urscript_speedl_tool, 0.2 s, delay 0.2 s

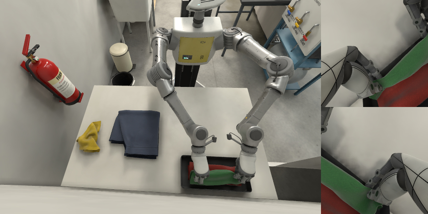R 164 829 57, -2 92 -38, 5 -38 -92, 4, tips 16 35 135, 29 52 135, 5 57 137, -11 52 132. L 345 829 66, -2 95 -31, 19 31 93, 7, tips 16 -35 135, 26 -58 136, 7 -59 137, -12 -52 132. Base. Camera 919, -4 87 49, 100 4 0

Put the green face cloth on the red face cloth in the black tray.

speedl(in_tool([0.008, -0.056, 0.019, 0.12, 0.00, 0.00]), a=5) # right
rq_move(255) # right
set_thumb([0.000, 0.000, 0.000]) # right
set_index([0.000, 0.000, 0.000]) # right
set_middle([0.000, 0.000, 0.000]) # right
set_ring([0.000, 0.000, 0.000]) # right
speedl(in_tool([0.004, 0.038, 0.025, -0.10, 0.01, 0.00]), a=5) # left
rq_move(255) # left
set_thumb([0.000, 0.000, 0.000]) # left
set_index([0.000, 0.000, 0.000]) # left
set_middle([0.000, 0.000, 0.000]) # left
set_ring([0.000, 0.000, 0.000]) # left
set_base([0.000, 0.000, 0.00])
